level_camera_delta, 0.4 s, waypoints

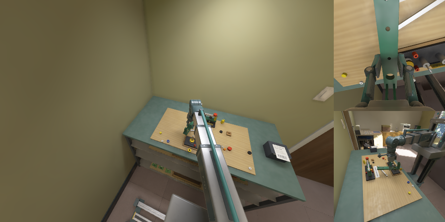R 195 721 589, 0 100 0, 82 0 -57, 33. Base. Camera 844, 0 69 73, 100 0 0

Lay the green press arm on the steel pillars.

R523476452500565500467 B500500500
